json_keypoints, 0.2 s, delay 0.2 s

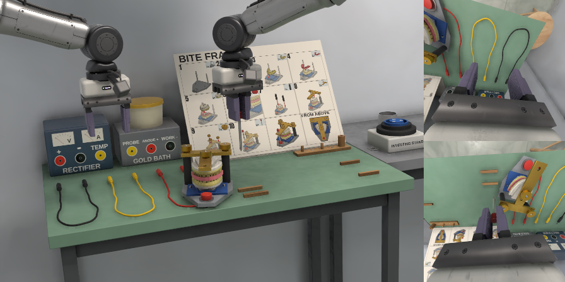R -38 -77 1025, 0 0 -100, -10 99 0, 12. L -17 200 1027, 0 2 -100, 0 100 2, 60. Base. Camera -1326 369 1337, 93 -27 -26, -30 -95 -6
{"right": {"points": [-37.4, -77.6, 1144.9, -36.0, -93.2, 1024.9, -39.3, -61.4, 1024.9]}, "left": {"points": [-16.6, 198.3, 1147.4, -16.8, 240.1, 1028.0, -16.9, 160.2, 1026.8]}, "base": [0.0, 0.0, 0.000]}

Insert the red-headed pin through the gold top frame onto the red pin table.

{"right": {"points": [-83.5, 7.5, 1153.7, -82.7, -6.8, 1033.8, -83.5, 20.9, 1033.7]}, "left": {"points": [-16.8, 198.7, 1147.4, -16.9, 240.4, 1028.1, -17.0, 160.5, 1026.8]}, "base": [0.0, 0.1, 0.000]}
